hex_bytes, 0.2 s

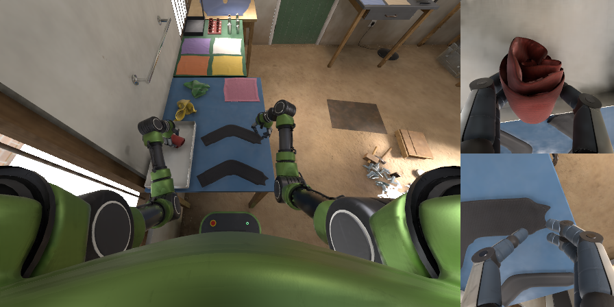R 176 743 506, 0 100 0, 91 0 -41, 27, tips 0 -22 145, 12 21 146, -12 21 147. L -318 760 466, 0 100 0, 31 0 95, 28, tips 0 22 146, 12 -23 146, -12 -22 146. Base. Head 0 63. Camera 1575, 0 89 45, 100 0 0

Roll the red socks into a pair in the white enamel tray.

800800800800800800C9D80080080080080080080080080081E87588A8057FE7F1CA9800800800800800800800800800800800800800800
